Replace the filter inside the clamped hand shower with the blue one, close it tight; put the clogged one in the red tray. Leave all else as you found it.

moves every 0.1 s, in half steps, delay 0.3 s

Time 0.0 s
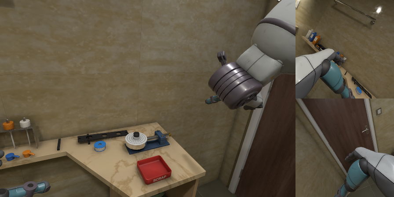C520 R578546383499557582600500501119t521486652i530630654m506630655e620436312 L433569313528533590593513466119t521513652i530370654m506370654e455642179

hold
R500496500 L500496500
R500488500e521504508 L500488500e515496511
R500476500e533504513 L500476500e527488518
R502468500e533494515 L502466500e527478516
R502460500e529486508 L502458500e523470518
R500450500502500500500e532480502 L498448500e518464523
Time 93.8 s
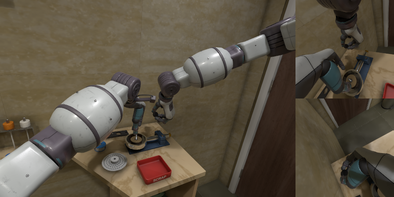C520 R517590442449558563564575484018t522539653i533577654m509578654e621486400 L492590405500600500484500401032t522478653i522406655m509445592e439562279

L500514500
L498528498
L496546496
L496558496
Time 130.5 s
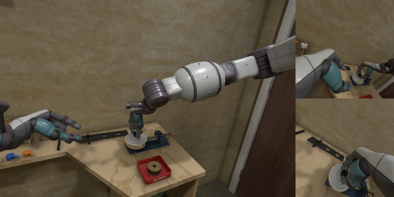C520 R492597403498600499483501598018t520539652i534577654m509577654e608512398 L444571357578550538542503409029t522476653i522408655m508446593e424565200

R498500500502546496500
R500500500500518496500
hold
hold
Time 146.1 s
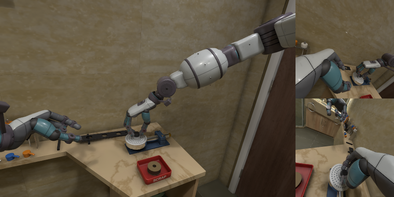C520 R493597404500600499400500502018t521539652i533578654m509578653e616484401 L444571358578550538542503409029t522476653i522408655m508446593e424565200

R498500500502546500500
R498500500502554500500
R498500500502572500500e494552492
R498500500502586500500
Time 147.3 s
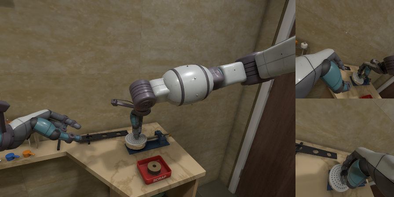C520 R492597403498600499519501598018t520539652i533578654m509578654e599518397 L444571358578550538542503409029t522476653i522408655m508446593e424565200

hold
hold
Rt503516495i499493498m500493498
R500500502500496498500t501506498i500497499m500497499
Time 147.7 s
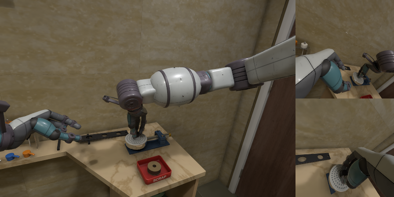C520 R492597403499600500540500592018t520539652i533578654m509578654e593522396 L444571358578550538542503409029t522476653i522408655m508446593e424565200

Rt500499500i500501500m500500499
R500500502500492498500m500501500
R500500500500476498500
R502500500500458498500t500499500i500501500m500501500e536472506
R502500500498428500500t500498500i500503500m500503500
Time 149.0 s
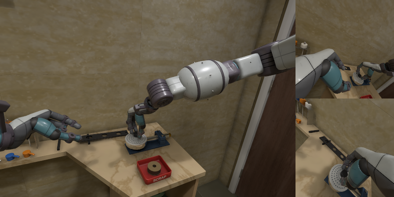C520 R492597403502600501428501569029t520534653i533582654m509583654e620501397 L444571358578550538542504409029t522476653i522408655m508446593e424565200

R500500502496448502500e481440515
R500498504498450500500
R500498504498456500500
R500500504498460500500
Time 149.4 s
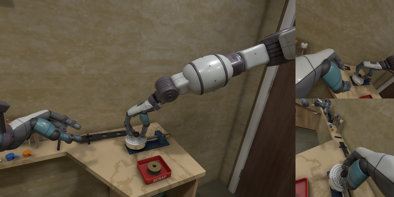C520 R493597403500600500403500526031t521532653i534584655m509584655e620490399 L444571358578550538542503409029t522476653i522408655m508446593e424565200

R500500504500464498500e486502505
R498500502500464498500m500501500e504536498
R502502500498462498500
R500498504498458500500
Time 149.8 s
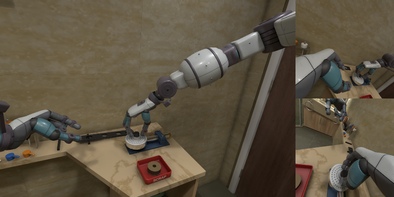C520 R492597404500600501400500494031t522532653i534584655m509584655e615483402 L444571358578550538542503409029t522476653i522408655m508446593e424565200

R498500502500448500500
R498502500500438500500
R498500500500432500500
R498502502500418498500e430526507
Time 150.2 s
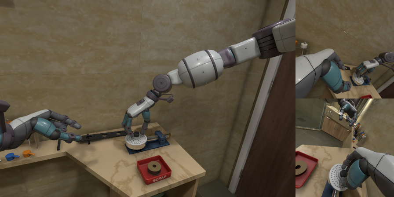C520 R493597404500600500407500464032t522532654i534584655m509585655e614492401 L444571358578550538542504409029t522476653i522408655m508446593e424565200

R498502502500400498500
R496500502500390498500e384512508
R496502500500388496500
R496500500502388496500e378494502
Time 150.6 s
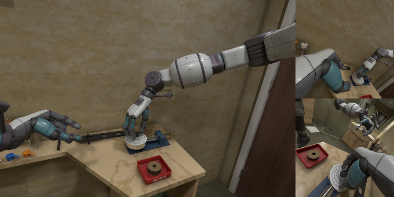C520 R493597404499600500440500420032t522532654i534584655m509585655e601499402 L444571358578550538542503409029t522476653i522408655m508446593e424565200

R498502498502388496500
R498500500504388496500e398482495
R498500500504390496500
R498498502504402496500e434474493
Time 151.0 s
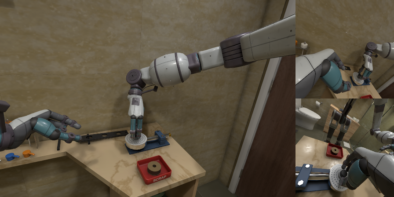C520 R492597404498600499519499402032t522532654i534584655m509585655e578500402 L444572358578550538542503409029t522476653i522408655m508446593e424565200

R500500500504420496500
R498498502504452498500
R500500504504482498500
hold
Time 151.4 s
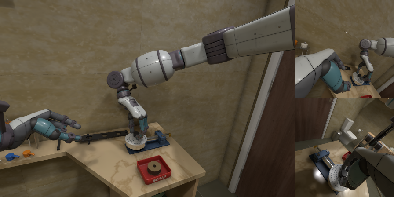C520 R492597404499600498581500442032t522532654i534584655m509585655e565496401 L444571358578550538542503409029t522476653i522408655m508446593e424565200

hold
R500500500502502500500t500502500i500497500m500498500
R500500500500504500500t500506500i500494500m500495500
R500500500500504500500i500494500m500495500
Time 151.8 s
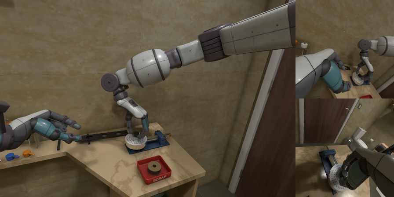C520 R492597404500600500589500454032t522532654i534584655m509585655e563495401 L444571358578550538542503409029t522476653i522408655m508446593e424565200

R500500500500504500500t500505500i500493500m500494500
R500500500500506500500t500505500i500499500m500494500
R500500500500508500500t500501499i500497499m500499499
R498500502500526500500t501510497i499493498m500497498e508502502
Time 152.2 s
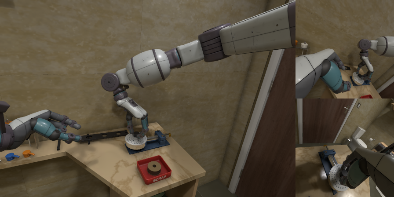C520 R492597404500600500588500452023t522537654i534580655m509580655e564495401 L444571358578550538542503409029t522476653i522408655m508446593e424565200

R500502502500548500500t502517495i499490497m500494497
R500500502500576500500t502517495i498490497m500493497e540516504
R502500502500598502500i498489497m500492497
R502500502500608502500t502518495i498488497m500492497e584516506
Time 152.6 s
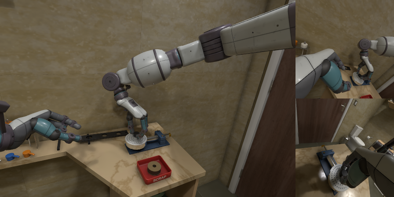C520 R492597404500600500580500439019t521539653i534578655m509579654e566496401 L444571357578550538542503409029t522476653i522408655m508446593e424565200

R504500502500610502500t502520494i498487496m499491497
R502500502500610502500t503523493i497487496m499490496e608504503
R502500500498612504500
R502500500500612504500e620492494
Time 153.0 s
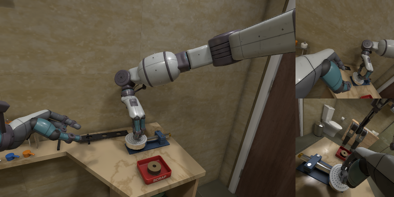C520 R492597404501600501530500404018t521539653i534578655m509578654e576499402 L444571358578550538542503409029t522476653i522408655m508446593e424565200

R502500500500608504500e610480491
R502498500500592504500
R500500500500578504500e570474493
R500500500500570504500
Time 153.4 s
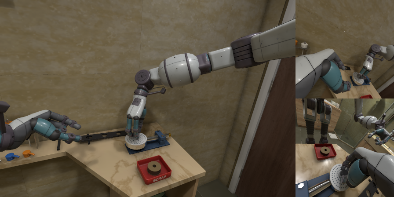C520 R492597404502600501441502419017t521540653i534578655m508577654e605498402 L444571358578550538542503409029t522476653i522408655m508446593e424565200

R500498498500556504500e532462498
R498500498502542504500e510456502
R498500500502536502500
R498500500500534500500e488450507
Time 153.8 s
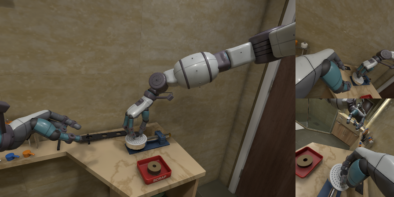C520 R493597404501600500406501465017t521540653i534578655m508577654e615491401 L444571357578550538542503409029t522476653i522408655m508446593e424565200

R498500500500532500500e482450509
R498500498500532500500
R498500498500534500500
R498500498500540500500
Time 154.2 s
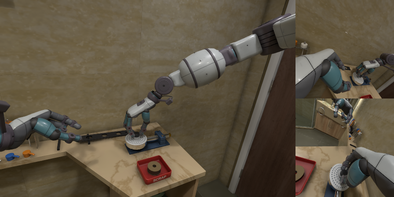C520 R493597404501600500400501491017t522539653i534578655m508577654e613481402 L444571357578550538542503409029t522476653i522408655m508446593e424565200

R500500498500544502500
R500500498502546502500e529556487
R498500500502546500500
R498500500502556500500
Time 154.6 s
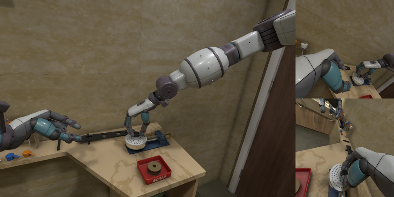C520 R493597404501600499401501514017t521539653i534577655m508577654e616483401 L444571358578550538542503409029t522476653i522408655m508446593e424565200

R498500500502572500500
R498502500502586500500t505523492i498487495e472558495
R498502500502598500500
R496500500504606498500e422556504
